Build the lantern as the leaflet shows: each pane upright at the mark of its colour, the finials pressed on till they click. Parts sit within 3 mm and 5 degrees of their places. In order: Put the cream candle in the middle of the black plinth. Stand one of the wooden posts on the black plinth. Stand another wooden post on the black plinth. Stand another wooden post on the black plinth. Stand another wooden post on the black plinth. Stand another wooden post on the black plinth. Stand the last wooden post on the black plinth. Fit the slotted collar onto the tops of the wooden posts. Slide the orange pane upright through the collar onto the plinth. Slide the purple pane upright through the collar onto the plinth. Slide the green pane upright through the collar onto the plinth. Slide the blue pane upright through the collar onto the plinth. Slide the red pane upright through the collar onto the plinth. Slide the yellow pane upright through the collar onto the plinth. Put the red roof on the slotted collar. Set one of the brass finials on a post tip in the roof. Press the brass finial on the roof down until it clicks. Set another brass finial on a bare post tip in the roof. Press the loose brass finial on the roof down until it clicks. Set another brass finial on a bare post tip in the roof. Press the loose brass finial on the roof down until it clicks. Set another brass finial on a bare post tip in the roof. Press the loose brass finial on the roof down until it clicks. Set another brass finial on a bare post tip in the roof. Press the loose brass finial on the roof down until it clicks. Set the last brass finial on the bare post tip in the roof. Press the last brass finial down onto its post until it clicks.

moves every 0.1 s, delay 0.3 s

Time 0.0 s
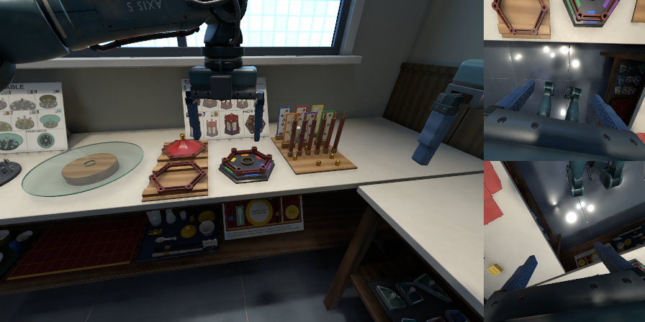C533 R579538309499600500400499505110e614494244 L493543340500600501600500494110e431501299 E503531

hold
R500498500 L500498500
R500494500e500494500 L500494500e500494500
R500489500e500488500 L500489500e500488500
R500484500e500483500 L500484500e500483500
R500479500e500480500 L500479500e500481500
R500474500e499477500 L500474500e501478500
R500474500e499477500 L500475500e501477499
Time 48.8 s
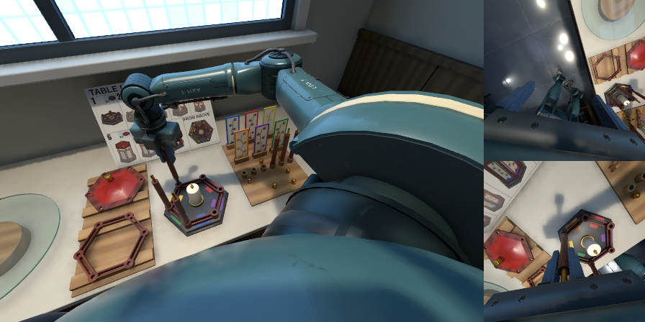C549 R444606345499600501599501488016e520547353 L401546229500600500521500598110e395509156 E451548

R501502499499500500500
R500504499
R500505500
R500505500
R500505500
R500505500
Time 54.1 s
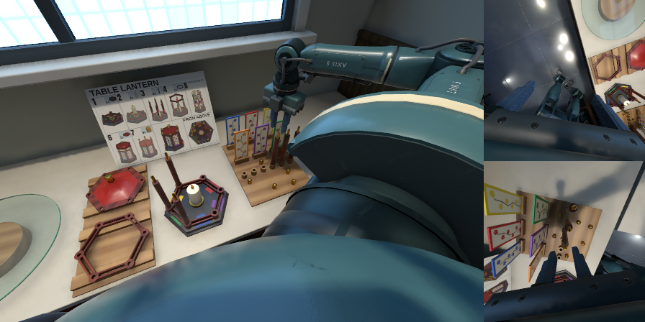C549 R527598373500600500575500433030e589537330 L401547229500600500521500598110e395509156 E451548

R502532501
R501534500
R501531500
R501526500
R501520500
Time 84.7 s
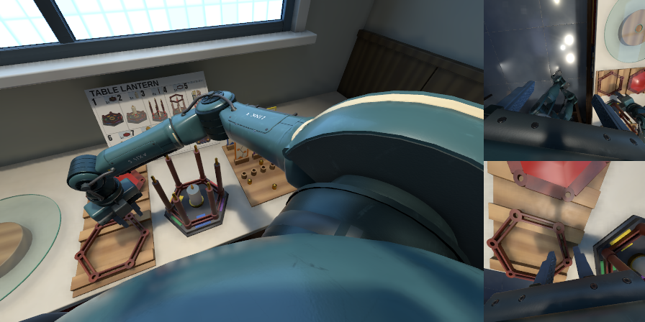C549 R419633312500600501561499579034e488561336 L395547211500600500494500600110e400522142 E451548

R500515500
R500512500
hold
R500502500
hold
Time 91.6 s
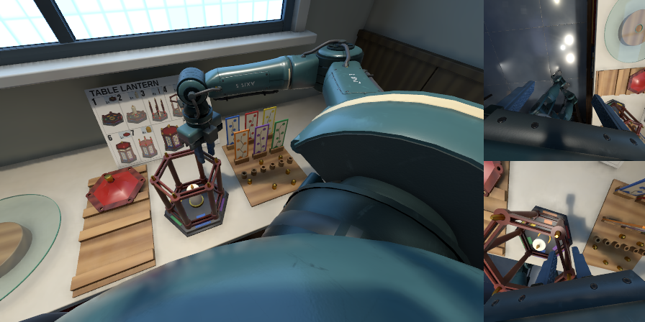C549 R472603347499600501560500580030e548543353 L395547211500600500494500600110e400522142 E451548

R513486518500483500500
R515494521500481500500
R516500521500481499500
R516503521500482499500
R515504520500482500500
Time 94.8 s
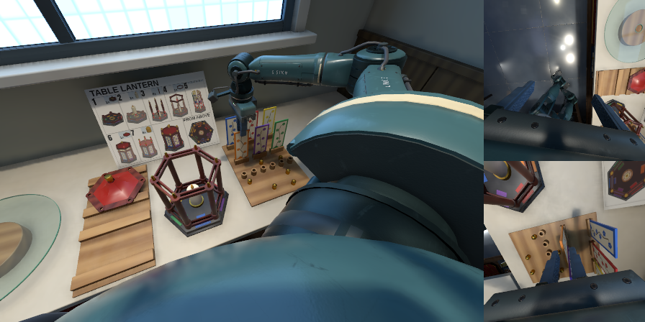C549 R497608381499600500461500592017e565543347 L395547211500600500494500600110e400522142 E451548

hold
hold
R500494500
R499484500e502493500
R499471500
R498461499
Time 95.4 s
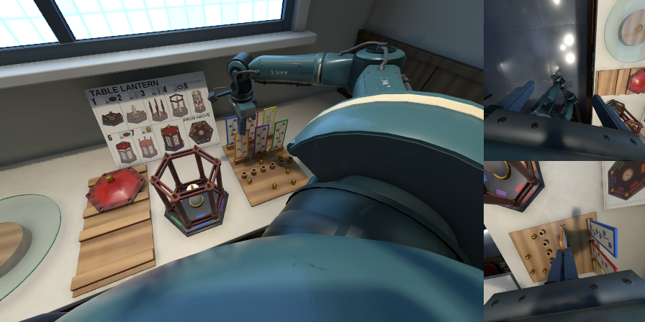C549 R497608380500600500461500592003e565543347 L395547211500600500494500600110e400522142 E451548

R496454497
R492450495
R486449492
R481450488
R476454484
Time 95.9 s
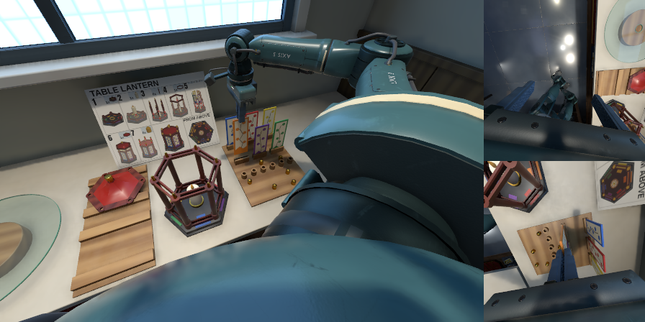C549 R496589380499600501461499592003e565539348 L395547211500600500494500600110e400522142 E451548

R471459480
R467465477e470486508
R463469474e469483506
R461474472e468480504
R459478471e466478502
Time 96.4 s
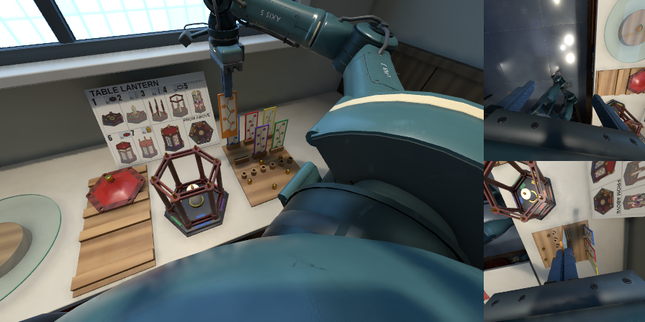C549 R485565371500600501461499592003e553533352 L395547211500600500494500600110e400522142 E451548

R458482471e466475499
R459487471e464480498 L500500500
R464496474e469489498
R473510480
R484520489
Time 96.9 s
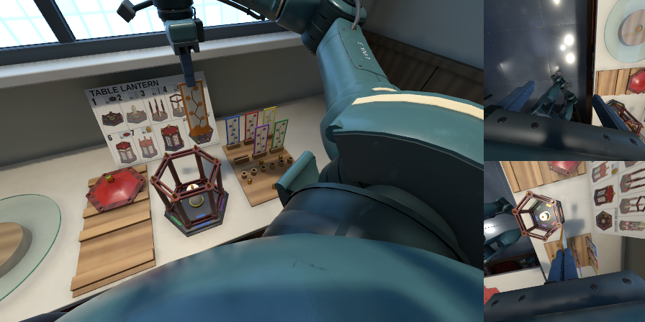C549 R464553356501600501461499592003e534521352 L395547211500600500494500600110e400522142 E451548

R493522496
R499517499
hold
R501502500
R500500500
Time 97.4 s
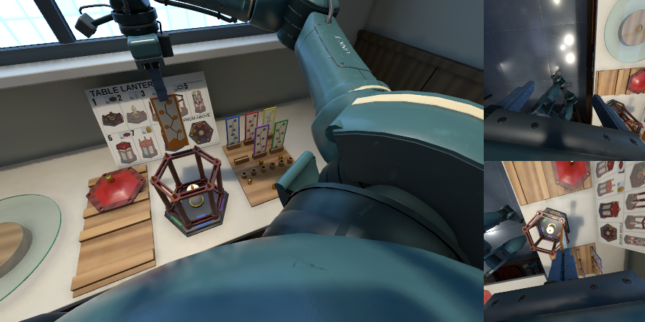C549 R454560349500600501461499592003e528523352 L395547211500600500494500600110e400522142 E451548

hold
R501500501500501501500
R502502502
R503503502
R501504500499500500500
R500504500
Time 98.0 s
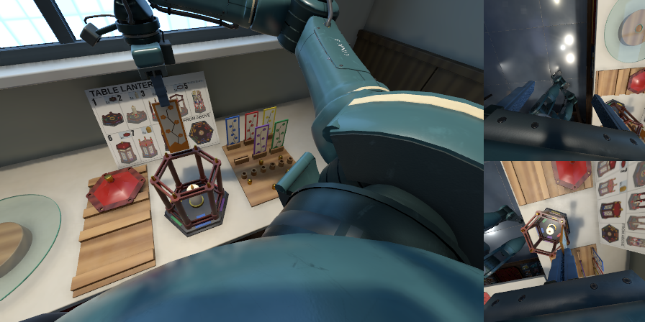C549 R455561349499600501461499592003e529524353 L395547211500600500494500600110e400522142 E451548

R500505500
R501505500
R501505500
R500505500
R500505500
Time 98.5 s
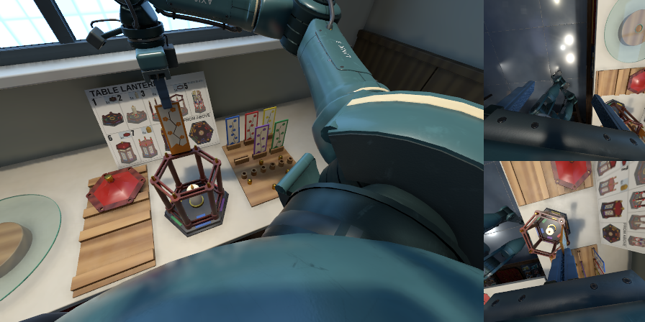C549 R455563349499600500462500592003e529525353 L395547211500600500494500600110e400522142 E451548

R500504500
hold
hold
hold
R500512500
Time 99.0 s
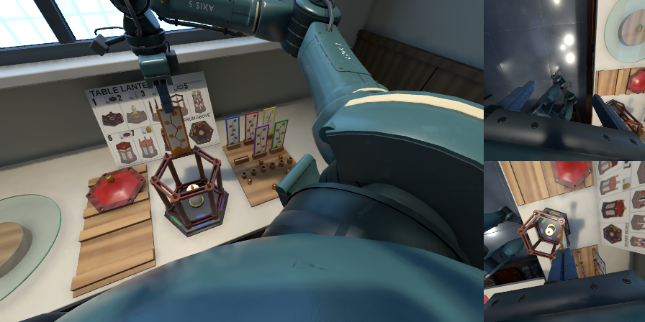C549 R455566349499600500462500592003e530526353 L395547211500600500494500600110e400522142 E451548

R500525500
R501537500
R501543500
R501545500
R501542500501500500500e502513501
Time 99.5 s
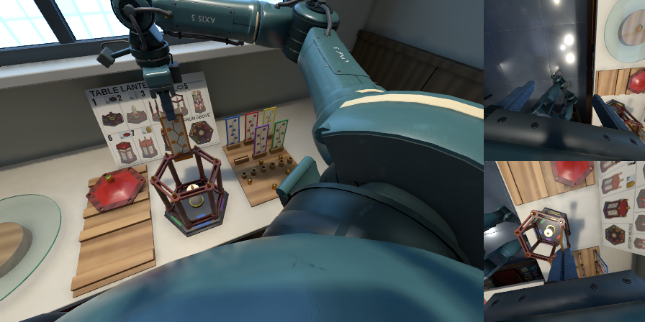C549 R455575349499600500462500592003e531530354 L395547211500600500494500600110e400522142 E451548

R501535500e502510501
R501526500e499508500
R500515500
hold
hold
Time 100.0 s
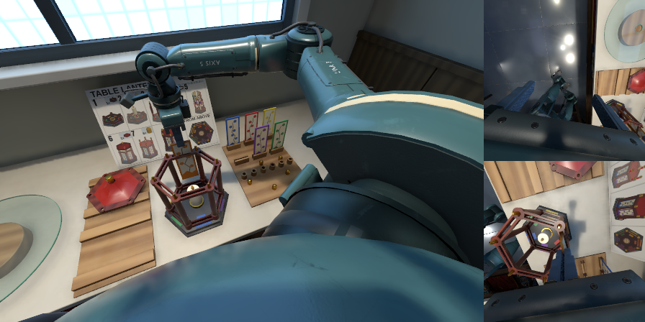C549 R455596349499600500462499592003e531537354 L395548211500600500494500600110e400522142 E451548

hold
hold
R499501499
R498503499
R499504499500500501500
R500505500
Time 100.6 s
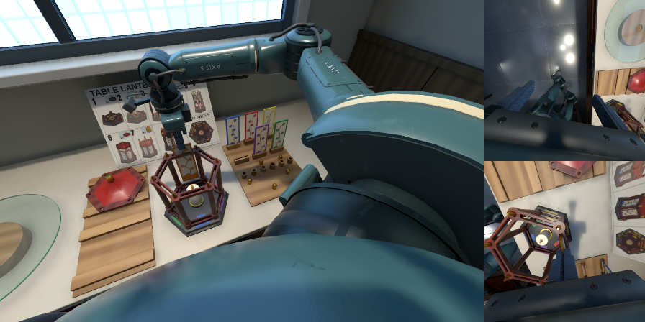C549 R455596349499600500462499592003e531537354 L395547211500600500494500600110e400522142 E451548

R500505500
R500505500
R500505500
R500505500
R500505500
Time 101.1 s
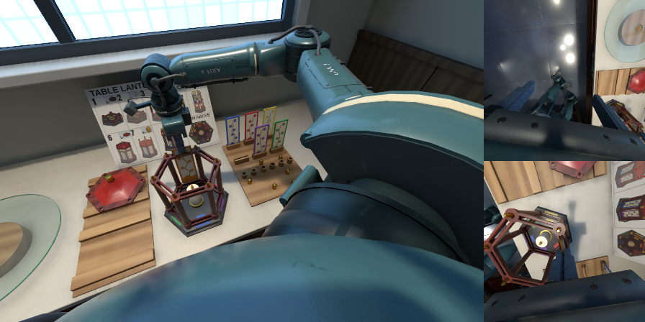C549 R455599349498600500462499592003e531538354 L395547211500600500494500600110e400522142 E451548

R500504500
R500503500
hold
hold
hold
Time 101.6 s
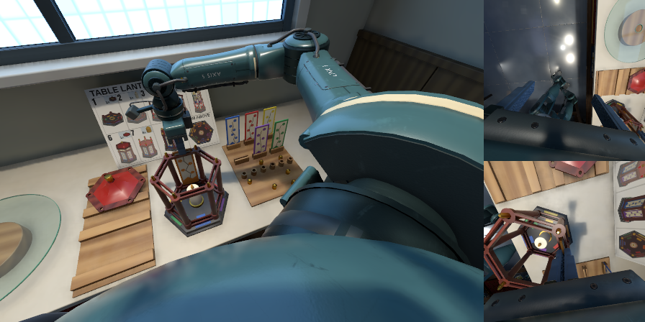C549 R455601349498600500462499592003e531539354 L395547211500600500494500600110e400522142 E451548

R500500500500500500517
hold
hold
hold
R500494500
R500484500
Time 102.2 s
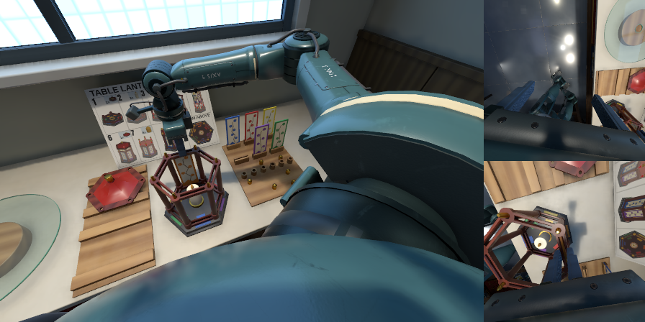C549 R455601349498600500462499592020e531539354 L395547211500600500494500600110e400522142 E451548

R506477504
R516477510
R528485517
R538496524
R543504527499499499500
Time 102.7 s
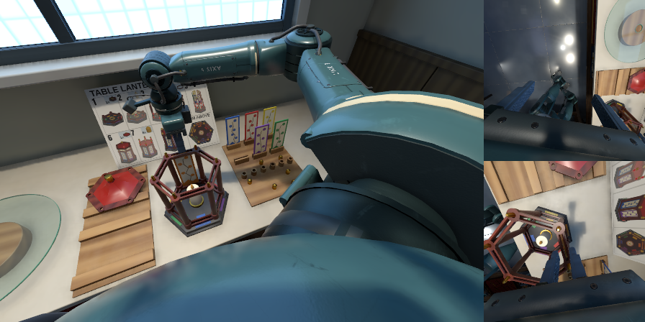C549 R457594350498600500462499592020e535536354 L395547211500600500494500600110e400522142 E451548

R545507528
R545508528
R545508528
R545508527
R544508527501500499500
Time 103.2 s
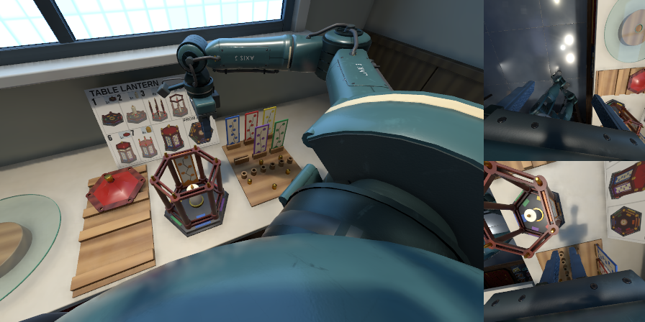C549 R477594363499600499461500592020e555538351 L395547211500600500494500600110e400522142 E451548

R543507527
R542507526
R539507524
R534506521
R528504517
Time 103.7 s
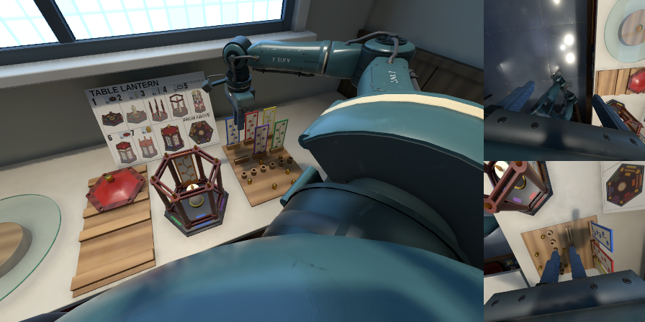C549 R500598378499600500461499592020e570539345 L395547211500600500494500600110e400522142 E451548

R522503513500499500500
R514502509
R506501504
hold
hold
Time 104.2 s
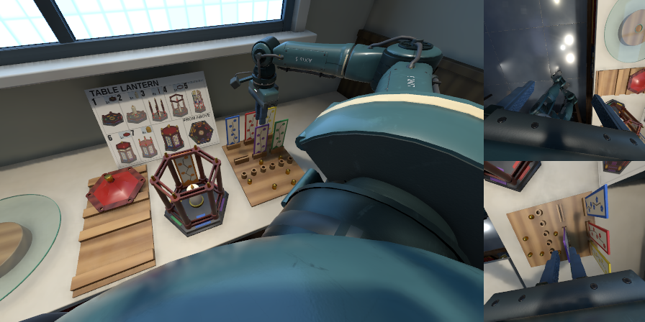C549 R515600388499600500460500592020e576540342 L395547211500600500494500600110e400522142 E451548

R499509500
R499517500501501499500
R500519500
R500515500
R500508500
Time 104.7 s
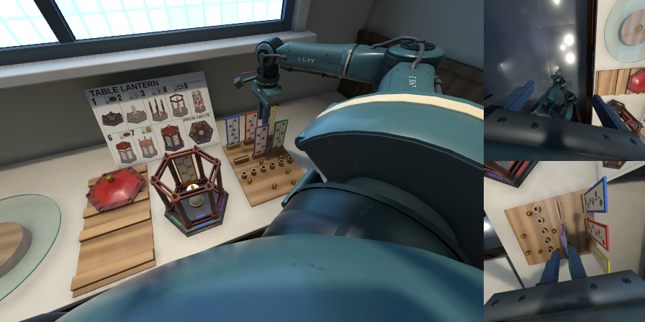C549 R515603388499600500460500592020e575540342 L395547211500600500494500600110e400522142 E451548

hold
R500500500
hold
hold
hold
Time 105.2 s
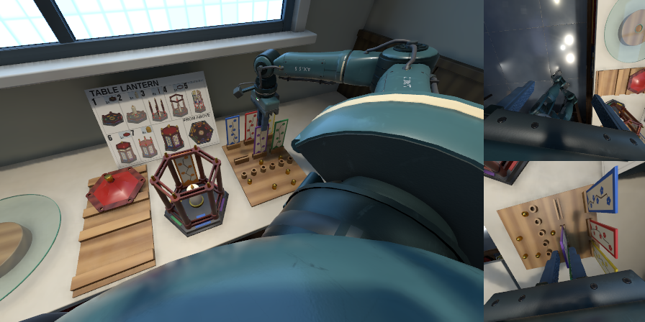C549 R515608388500600501461499592020e575541342 L395547211500600500494500600110e400522142 E451548

hold
R501499501
hold
R500500500
hold
hold
R500500500500500500480
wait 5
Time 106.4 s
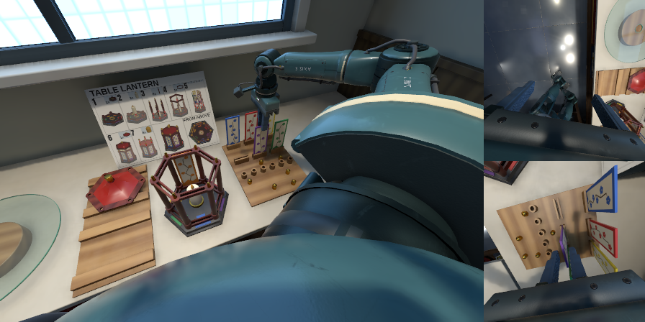C549 R515608388500600501461499592020e575541342 L395547211500600500494500600110e400522142 E451548

hold
hold
R500494500
R500484500
R499472499500498500500
R497462497500495500500
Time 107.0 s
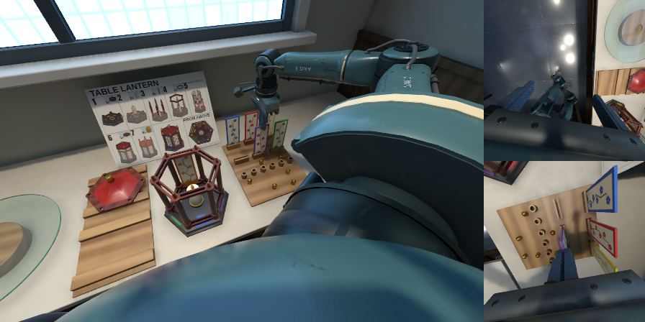C549 R515608388500600501461499592003e575540342 L395547211500600500494500600110e400522142 E451548

R493457491499491500500
R488456482499487500500
R483458475500484500500
R480461470500482500500
R478465467499482500500e493492504 Le500500501
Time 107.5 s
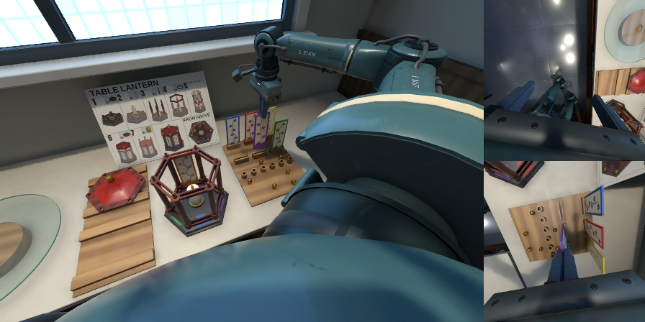C549 R514590386500600500452499588003e576539342 L395547211500600500494500600110e400522142 E451548

R477469465499482500500
R477472465500482500500
R477475464499482500500
R477475464499482500500
R477475463500482500500
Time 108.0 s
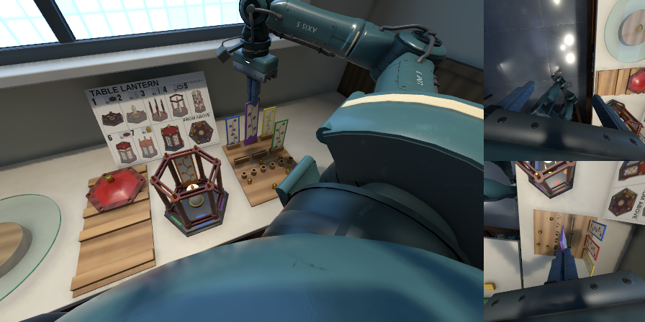C549 R504571369500600501426499568003e572535344 L395547211500600500494500600110e400522142 E451548

R476476462500482501500
R475476460499482501500
R474479460499482500500e472484509
R474482459500483500500e469483508
R477493464500486500500e473487506
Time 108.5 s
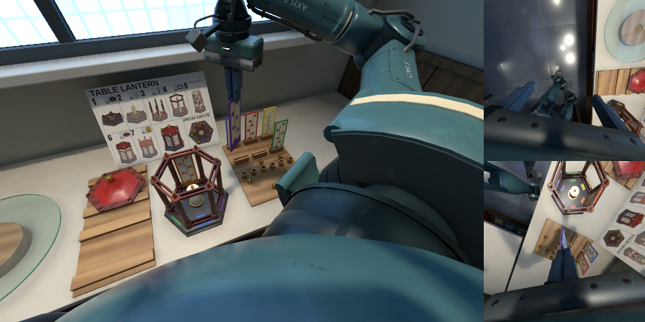C549 R492558349499600502408499540003e561530349 L395547211500600500494500600110e400522142 E451548

R483507472499489500500e481495504
R489518483499492500500e492502503
R495521492
R499516498
R501508501
